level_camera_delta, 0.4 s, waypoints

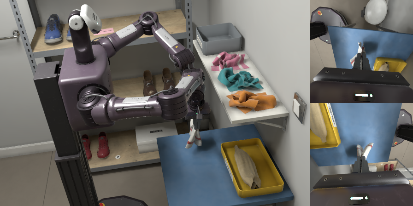R 95 1042 1293, -2 99 13, -99 0 -12, 2. L 83 1040 1395, 2 99 -13, 99 0 12, 4. Base. Camera 1207, -5 57 82, 100 9 0

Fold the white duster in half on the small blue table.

R500500500500500500498 L500500500500500500501 B500500500
